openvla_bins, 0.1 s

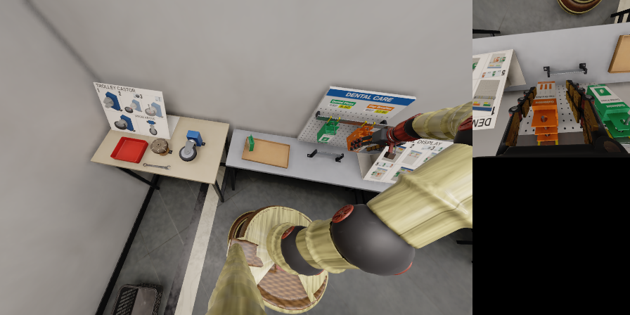R 634 -52 793, 6 19 98, -97 -21 10, 68. Base. Camera 945, 0 -43 -90

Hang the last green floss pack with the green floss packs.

110 130 129 125 131 136 131 128 128 128
